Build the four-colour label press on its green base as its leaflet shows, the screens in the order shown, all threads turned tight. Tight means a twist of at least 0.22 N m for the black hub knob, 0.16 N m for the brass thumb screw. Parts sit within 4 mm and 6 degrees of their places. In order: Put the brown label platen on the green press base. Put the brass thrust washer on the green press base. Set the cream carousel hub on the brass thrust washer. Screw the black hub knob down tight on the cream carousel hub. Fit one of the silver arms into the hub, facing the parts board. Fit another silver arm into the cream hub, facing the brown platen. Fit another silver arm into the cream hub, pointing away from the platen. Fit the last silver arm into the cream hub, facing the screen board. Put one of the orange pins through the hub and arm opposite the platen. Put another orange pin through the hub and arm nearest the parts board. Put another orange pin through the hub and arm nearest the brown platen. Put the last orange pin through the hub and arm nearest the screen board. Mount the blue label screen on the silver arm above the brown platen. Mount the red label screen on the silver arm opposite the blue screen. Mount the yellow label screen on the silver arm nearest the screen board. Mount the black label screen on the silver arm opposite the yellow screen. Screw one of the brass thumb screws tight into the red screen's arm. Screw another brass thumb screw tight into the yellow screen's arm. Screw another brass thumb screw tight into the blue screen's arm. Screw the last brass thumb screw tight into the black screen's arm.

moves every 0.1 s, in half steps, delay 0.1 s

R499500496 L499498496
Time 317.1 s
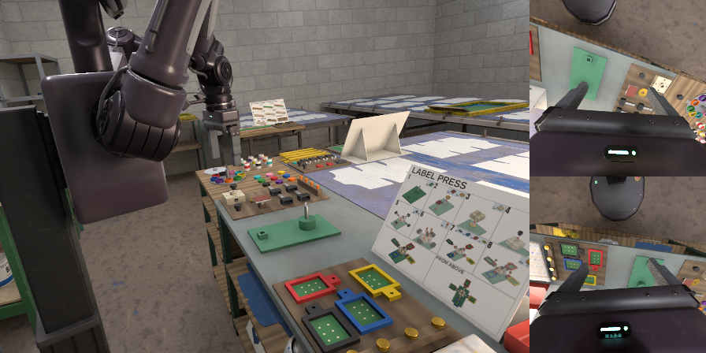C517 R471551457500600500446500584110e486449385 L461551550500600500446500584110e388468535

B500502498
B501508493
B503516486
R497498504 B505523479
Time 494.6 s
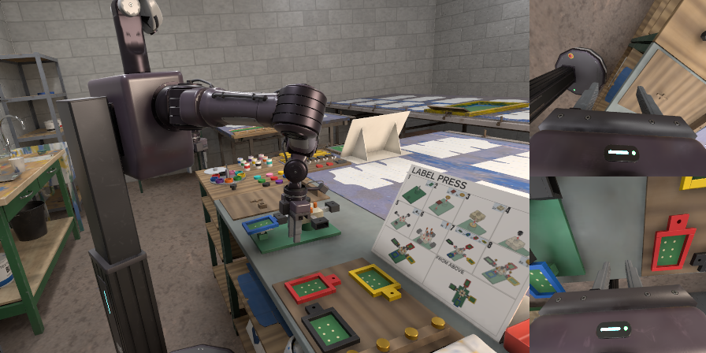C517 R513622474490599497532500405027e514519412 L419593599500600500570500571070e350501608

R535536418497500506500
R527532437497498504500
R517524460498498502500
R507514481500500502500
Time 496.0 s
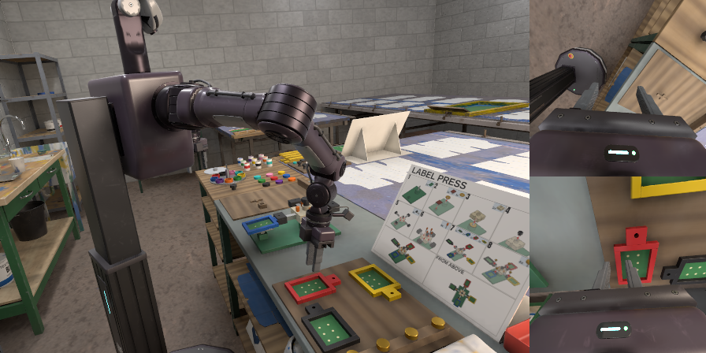C517 R522632455483598495533500406027e508518405 L419593599500600500570500571070e350501608

hold
R498510498
R499522496
R498528498
R500526500
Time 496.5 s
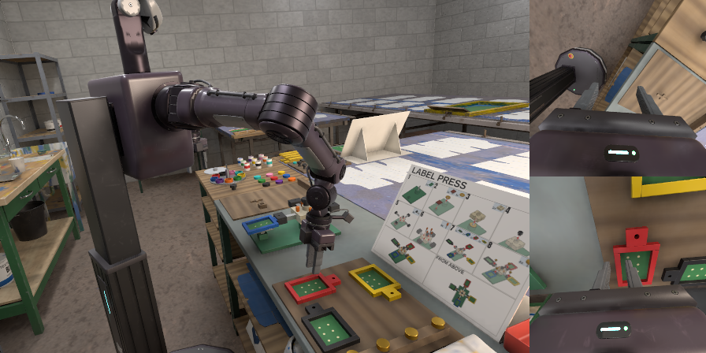C517 R522634454483598494533500406027e509519406 L419593599500600500570500571070e350501608

R498522500
R496514499
R498506500
hold
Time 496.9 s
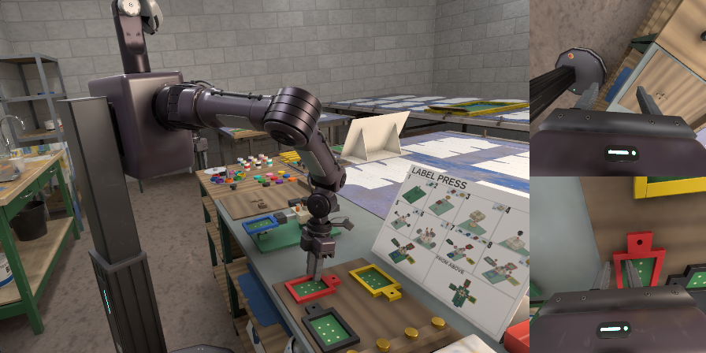C517 R522640454483598495533500406027e511520409 L419593599500600500570500571070e350501608

hold
R498498500500498500473
hold
hold
hold
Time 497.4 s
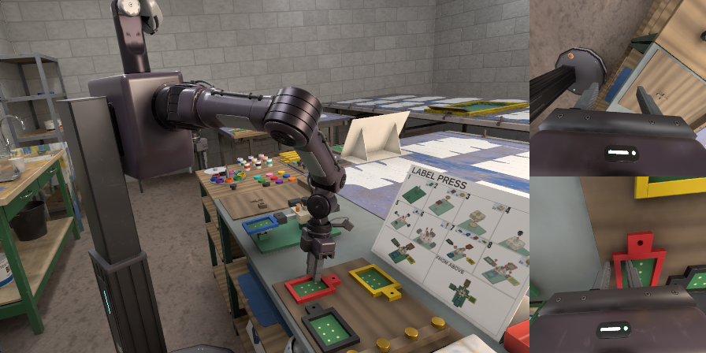C517 R522640454483598494534500406023e511520409 L419593599500600500570500571070e350501608

hold
hold
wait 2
R498484500500502500500
R502464502500506500500
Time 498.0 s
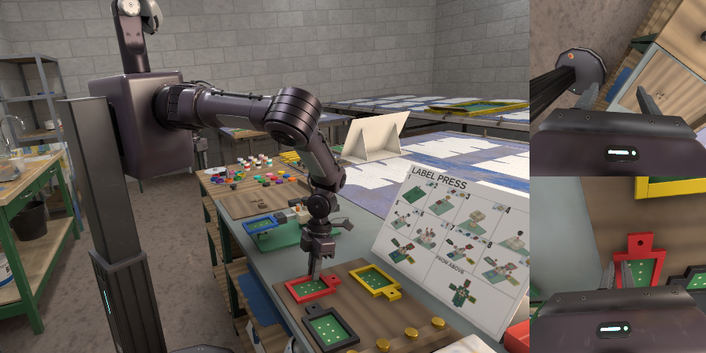C517 R522639454483598494534500406011e511520408 L419593599500600500570500571070e350501608

R518444517500522500500
R538430535500544500500
R554430552500566500500
R564436565500580500500
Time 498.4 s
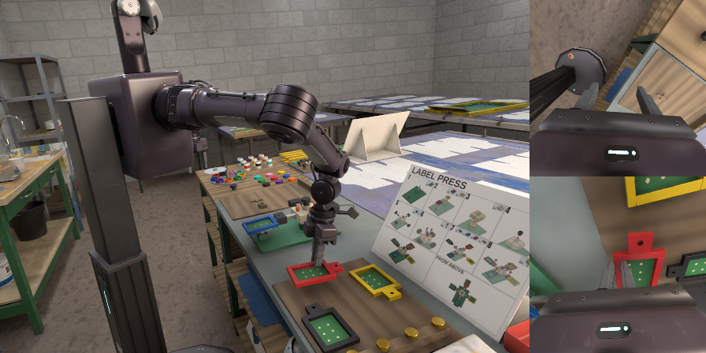C517 R528627460483599499509501400011e510518407 L419593599500600500570500571070e350501608

R569444574500586500500e530492534
R568452578500588500500e533490541 Le500506502
R566456581500590498500
R564460581500592498500
